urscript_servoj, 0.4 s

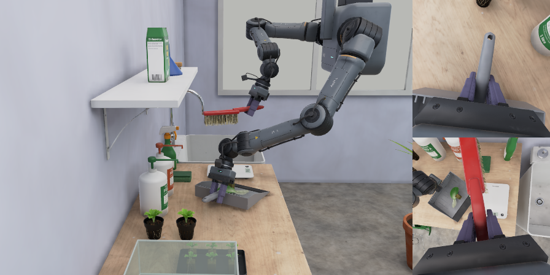R joints 95 19 -111 123 -69 -31 -4, 413 -36 318, 41 12 -90, 26 -96 -1, 26. L joints 26 18 -44 59 -2 -70 -82, 560 294 41, 25 43 -87, 86 -51 0, 26. Torso joints 694. Base. Camera 541 1695 688, 4 -96 -27, -100 -4 -1
servoj([1.6667, 0.3302, -1.9287, 2.1418, -1.2115, -0.5362, -0.0678]) # right
rq_move(184) # right
servoj([0.4466, 0.3226, -0.7632, 1.0372, -0.0368, -1.2270, -1.4310]) # left
rq_move(184) # left
set_torso([0.694])
set_base([0.000, 0.000, 0.0000])

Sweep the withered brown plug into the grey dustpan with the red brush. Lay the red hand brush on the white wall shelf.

servoj([1.8398, 0.5799, -1.8289, 2.2993, -1.2122, -0.3367, -0.2906]) # right
rq_move(254) # right
servoj([0.4360, 0.3849, -0.8106, 1.1116, -0.1410, -1.0949, -1.5440]) # left
rq_move(255) # left
